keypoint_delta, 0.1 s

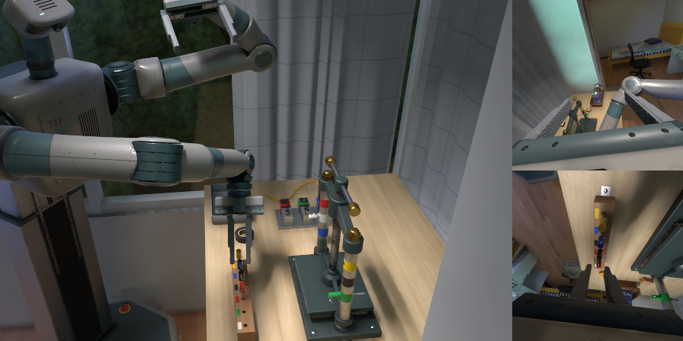R -51 840 937, 1 77 -64, 100 1 2, 30. L -123 310 1108, 31 40 -86, -95 9 -30, 128. Camera 1756, -1 52 86, 100 1 0

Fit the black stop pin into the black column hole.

R503510498495500503495500499 L500500500500500499500500499
